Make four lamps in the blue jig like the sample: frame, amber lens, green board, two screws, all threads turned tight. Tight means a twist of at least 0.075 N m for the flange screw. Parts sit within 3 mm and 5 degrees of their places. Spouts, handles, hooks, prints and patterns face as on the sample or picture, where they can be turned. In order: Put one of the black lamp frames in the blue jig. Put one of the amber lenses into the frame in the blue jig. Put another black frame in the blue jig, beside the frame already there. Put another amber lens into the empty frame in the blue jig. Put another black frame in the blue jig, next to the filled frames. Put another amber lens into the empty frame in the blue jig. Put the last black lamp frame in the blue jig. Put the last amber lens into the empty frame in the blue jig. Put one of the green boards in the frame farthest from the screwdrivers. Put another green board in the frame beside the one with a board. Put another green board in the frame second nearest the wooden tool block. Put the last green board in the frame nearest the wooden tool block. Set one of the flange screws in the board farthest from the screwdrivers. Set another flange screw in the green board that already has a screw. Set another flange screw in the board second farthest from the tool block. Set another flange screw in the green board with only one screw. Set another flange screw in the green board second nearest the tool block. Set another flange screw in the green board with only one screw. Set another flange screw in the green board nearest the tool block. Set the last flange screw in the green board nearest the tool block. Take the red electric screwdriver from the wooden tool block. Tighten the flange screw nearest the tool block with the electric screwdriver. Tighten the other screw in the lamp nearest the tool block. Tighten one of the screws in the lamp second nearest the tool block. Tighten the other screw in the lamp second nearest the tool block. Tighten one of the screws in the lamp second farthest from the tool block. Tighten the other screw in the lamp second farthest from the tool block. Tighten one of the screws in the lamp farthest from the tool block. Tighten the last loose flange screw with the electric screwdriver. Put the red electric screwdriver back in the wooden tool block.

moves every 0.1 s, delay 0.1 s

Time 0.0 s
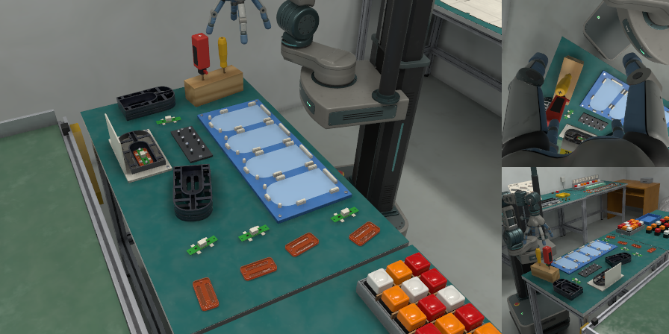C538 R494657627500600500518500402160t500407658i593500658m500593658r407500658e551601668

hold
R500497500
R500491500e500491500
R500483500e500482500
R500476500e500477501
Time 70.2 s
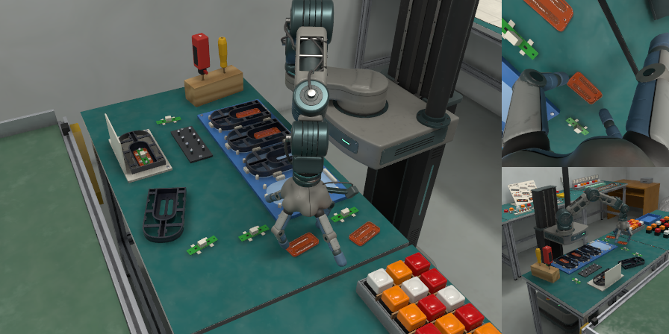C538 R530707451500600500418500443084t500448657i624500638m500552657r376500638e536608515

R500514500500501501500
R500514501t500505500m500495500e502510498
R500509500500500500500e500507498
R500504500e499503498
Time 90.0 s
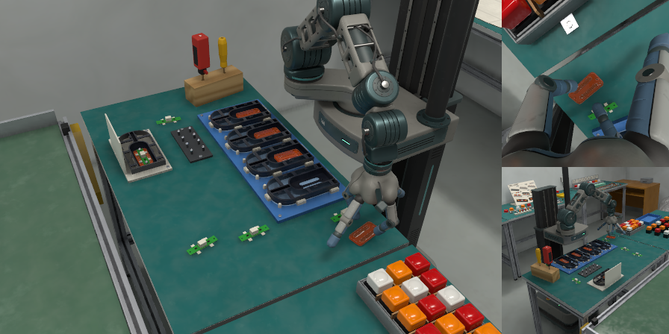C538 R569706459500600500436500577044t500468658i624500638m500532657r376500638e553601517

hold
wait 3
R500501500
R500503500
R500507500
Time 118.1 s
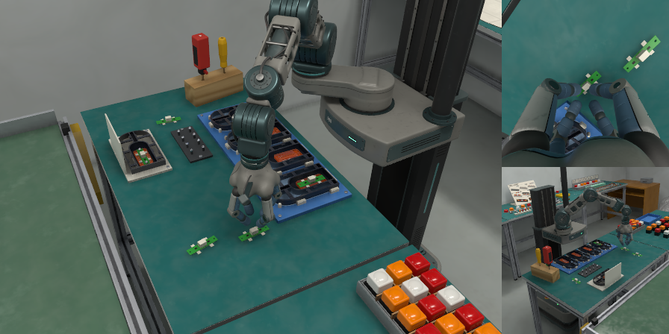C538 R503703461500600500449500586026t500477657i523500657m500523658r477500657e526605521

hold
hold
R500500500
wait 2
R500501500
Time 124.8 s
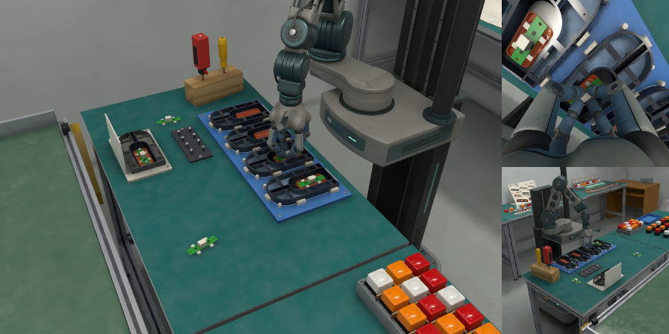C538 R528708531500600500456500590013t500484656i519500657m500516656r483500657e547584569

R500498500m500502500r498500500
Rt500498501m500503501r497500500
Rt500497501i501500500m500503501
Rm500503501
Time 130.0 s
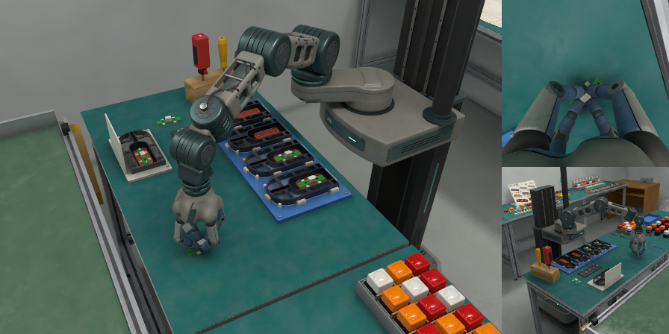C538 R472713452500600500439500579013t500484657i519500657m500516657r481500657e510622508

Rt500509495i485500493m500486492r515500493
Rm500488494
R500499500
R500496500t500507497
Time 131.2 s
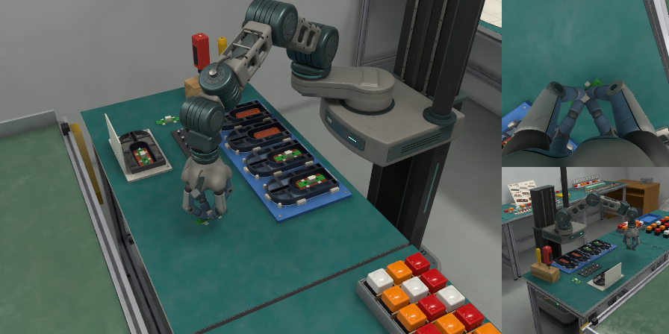C538 R478701466499600500441500581008t500486656i516500656m500513656r484500656e514610520

R519500550500503499500
R520500550501503499500
R520500551501503499500
R519500551501503500500e518485539
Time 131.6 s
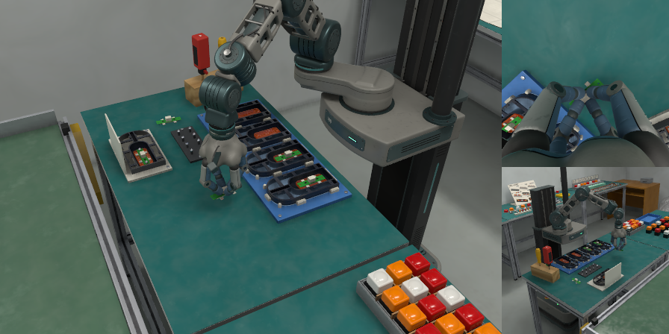C538 R486701488500600500445500584008t500486656i516500656m500513656r484500656e521600537

R519500551500503500500
R519499551500503499500
R519500550501502499500
R519500550501502499500
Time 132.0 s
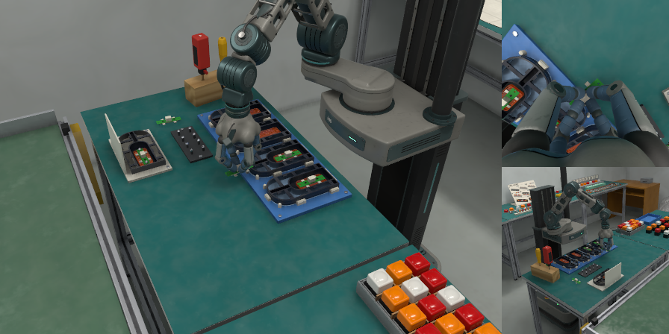C538 R495701509500600499449500586008t500486656i516500656m500513656r484500656e529593554

R519500551500503499500
R519500551500503500500
R519500550501503500500
R519499550501503499500
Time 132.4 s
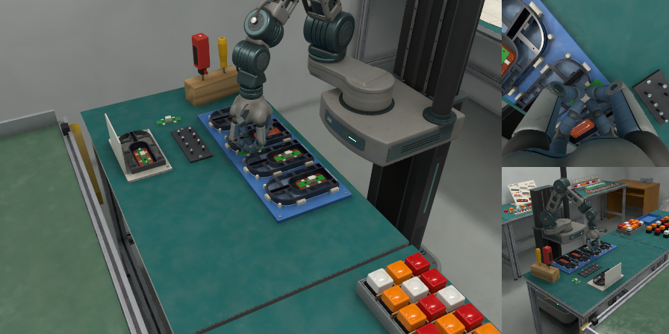C538 R503701531499600499452500588008t500486656i516500656m500513656r484500656e538587569

R519500550501503499500
R518500547
R516500542500502500500
R511500531500502500500
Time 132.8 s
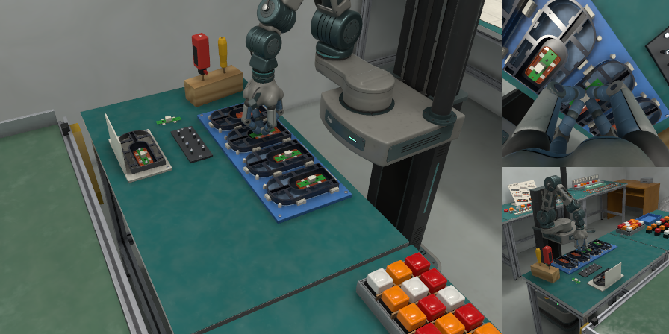C538 R512701552500600500455500589008t500486656i516500656m500513656r484500656e548583582

R507501521
R504503510501501499500
R502505504
hold
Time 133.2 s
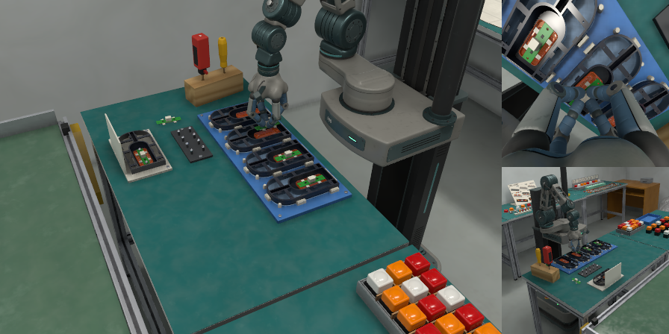C538 R515701559500600500457500590008t500486656i516500656m500513656r484500656e553581587

hold
hold
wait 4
R500502500
R499505500500499500500
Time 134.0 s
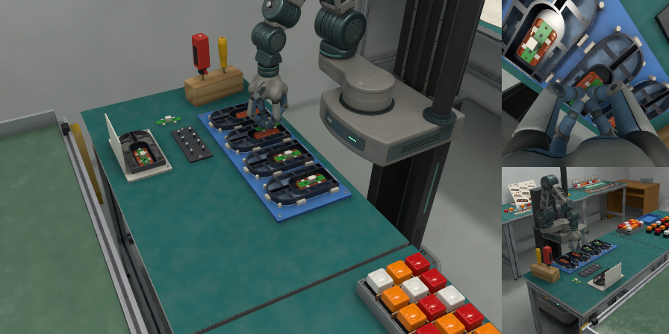C538 R515702559500600500457500590008t500486656i516500656m500513656r484500656e552582587

R499511500
R500514500
R500512500
R500507500
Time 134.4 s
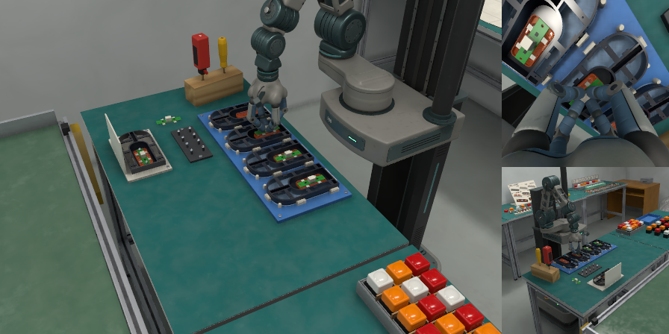C538 R514706560500600500456500590008t500486656i516500656m500513656r484500656e549583584

Re502503500
R500502500
hold
hold
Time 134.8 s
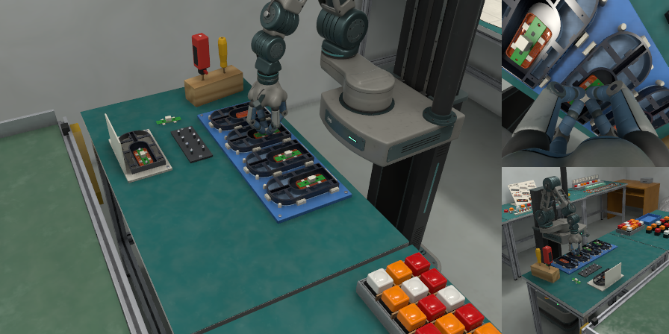C538 R514708559500600500456500590008t500486656i516500656m500513656r484500656e549584584

Rt500505498i491500496m500492496r511500495
R501500500t500502499i497500499m500497499r504500498
Rt500499500i501500500m500501500r499500500
Rt500497500i503500500m500503500r497500500
R500500501
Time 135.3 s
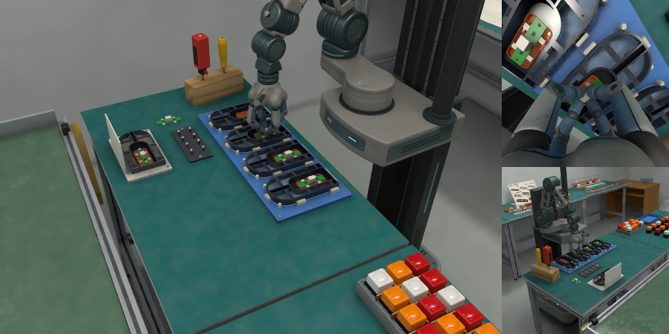C538 R514708559500600500456500590010t500485657i516500656m500514656r483500657e549584584

R500499501
Rr501500500
Rt500498500m500502500r501500500
Rt500497501i500500501m500503501r499500501
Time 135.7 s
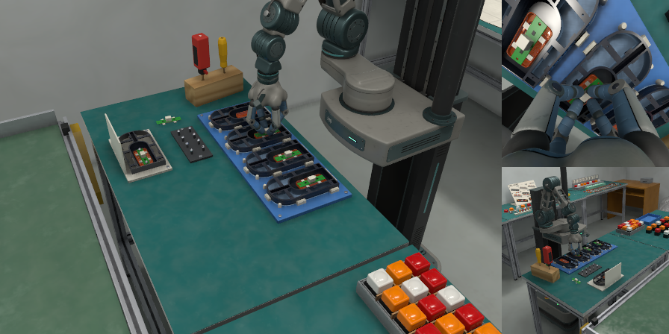C538 R514707560500600500456500590014t500483656i519500656m500517656r481500657e549584584

Ri501500501m500503501
Rt500498501m500503501
R500498499
R500494499t500498500m500504501r499500500
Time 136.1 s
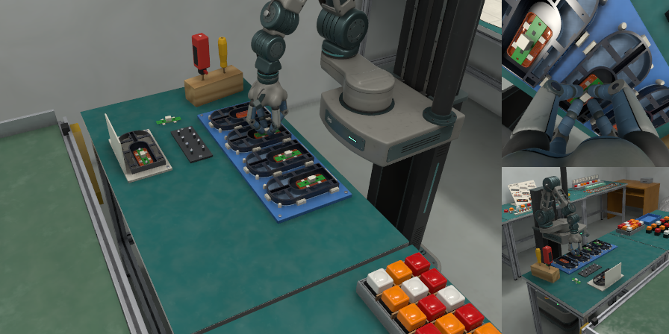C538 R514707560500600500456500590017t500481657i519500657m500518656r481500657e549584584

R498490500t500495501i503500501m500505501r497500500
R495487502t500497500m500503500
R488489504
R477495508500501500500i502500500
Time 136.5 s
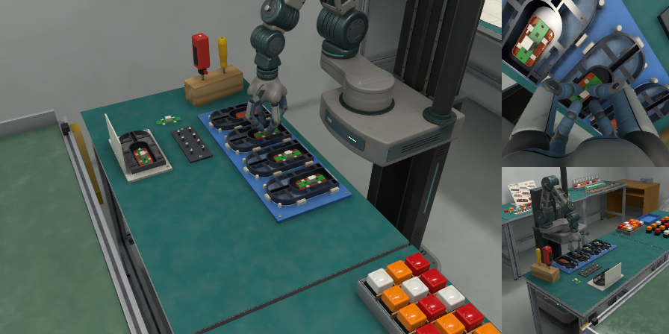C538 R514704560500600500456500590026t500477658i521500657m500522657r478500657e551583586

R466499511500502500500r499500500
R456500514500502500500
R450500516500502500500
R448500517500503501500
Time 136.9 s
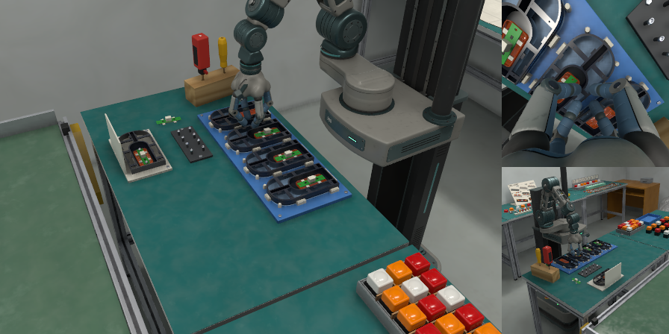C538 R500702564500600500458501591027t500477657i523500657m500523657r477500657e544585587

R448500517500503501500
R449500517501503501500
R448501517
R448500517500502501500
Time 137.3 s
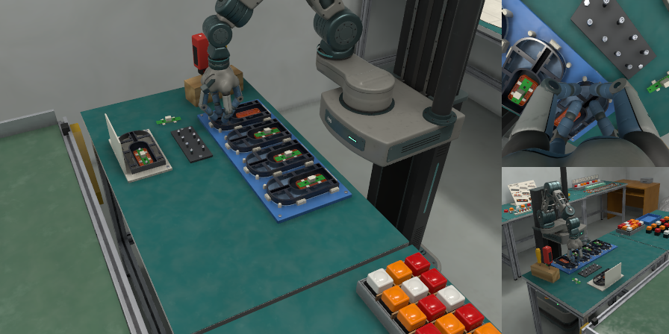C538 R478702572500600500462500592027t500477657i523500657m500523657r477500657e530590587

R448500517500503501500e469521504
R448500517500503501500
R450500516500503500500
R453500514
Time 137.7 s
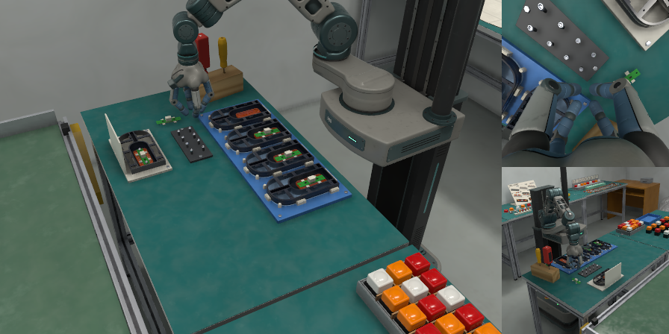C538 R456702580500600500465501594027t500477657i523500657m500523657r477500657e516598588

R460501512501502501500
R472502509
R483504505
R492506503
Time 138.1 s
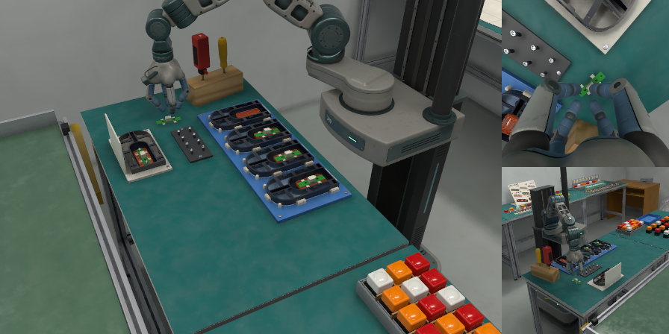C538 R439703585501600500468500595027t500477657i523500657m500523657r477500657e504607589

R498505501
R500502500
hold
R500500500
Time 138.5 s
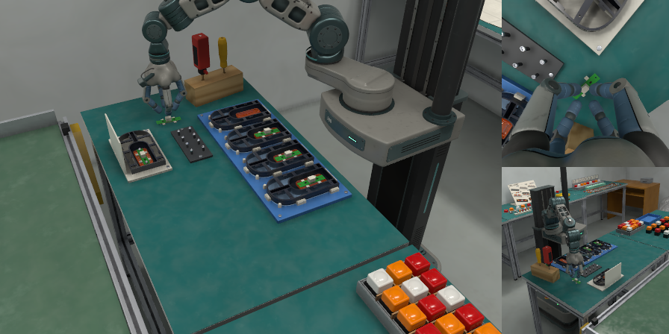C538 R437705586500600500468500595027t500477657i523500657m500523657r477500657e502609588

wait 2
R500501500
R500504500
R501509500
R501513500
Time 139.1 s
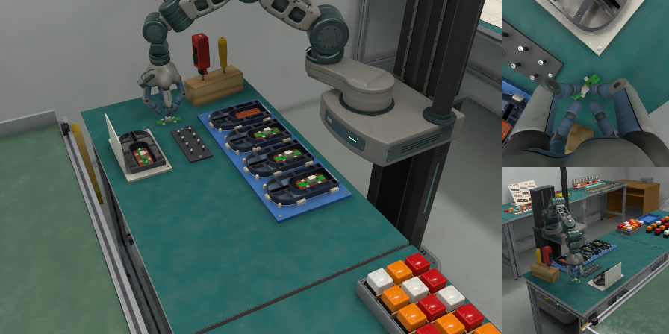C538 R437706586500600500468500595027t500477657i523500657m500523657r477500657e502609588

R501515500
R500514500t500505500i495500500m500495500r506500500
R500510500t500501499i498500499m500499499r502500499
R500505500t500504498i493500497m500494497r507500497
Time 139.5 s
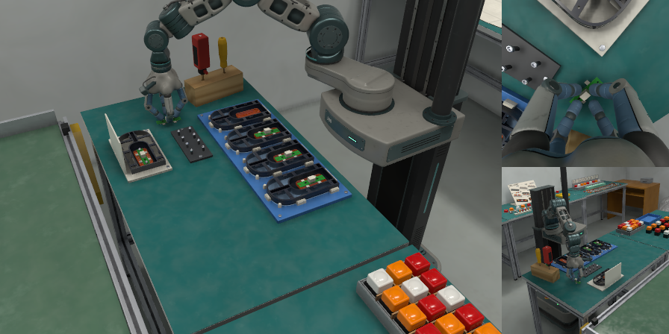C538 R437712586500600500468500595023t500479657i521500657m500521657r479500657e500611588

Rt500504500i496500500m500496500r505500500
Rt500502501i498500501m500496501r503500501
R500500499t500502501i504500501m500499502r497500501
R500500499500501500500t500504500m500497501r496500500
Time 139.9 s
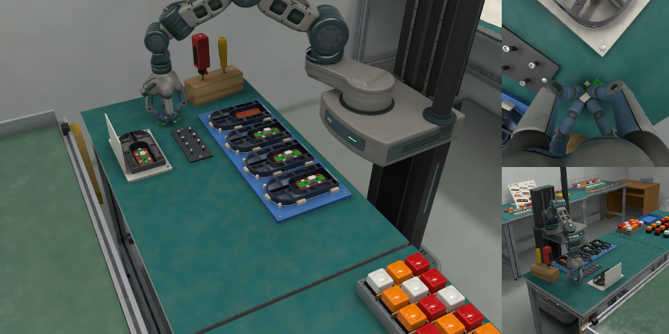C538 R437712586500600500468500595015t500482657i518500657m500517657r483500657e500612588

Rt500504500i503500500m500496500
R500500500t500501499i496500499m500498499r504500499
Rt500503498i489500497m500493496r511500496
Rt500507495i484500493m500488492r516500493
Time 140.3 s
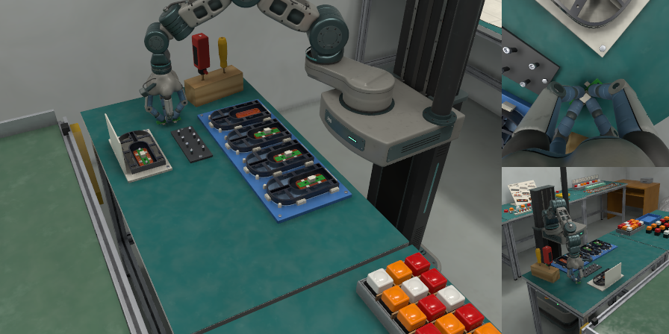C538 R437713586500600500469500595011t500485657i519500657m500515657r481500657e500612588

Rt500506497i489500495m500490494r512500495
R500497500t500504498i493500497m500493497r509500497
R501492500
R503482500r509500496
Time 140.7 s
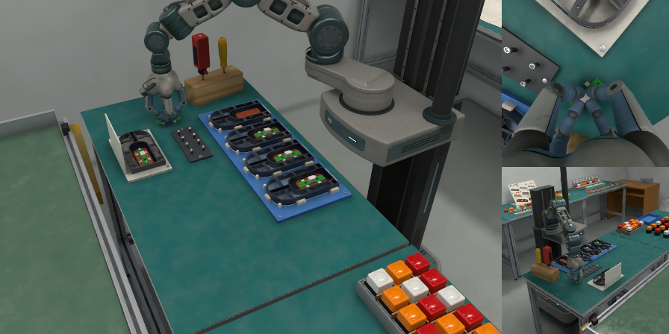C538 R437712586500600500469500595009t500486656i516500656m500514656r484500657e500612588

R507475500500499500500
R516476501e520483505
R527481502500499500500
R538489502499498500500
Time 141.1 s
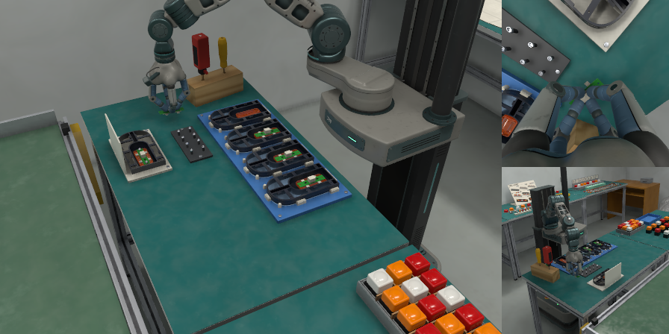C538 R442703586500600500468500595009t500486656i516500656m500514656r484500657e505606589

R545496501499497499500i491500496m500492496r510500495
R549499501500497499500i492500496m500493496r509500495
R551500502i491499496m500492496r511499495
R552500502500498500500m500493496r510499495
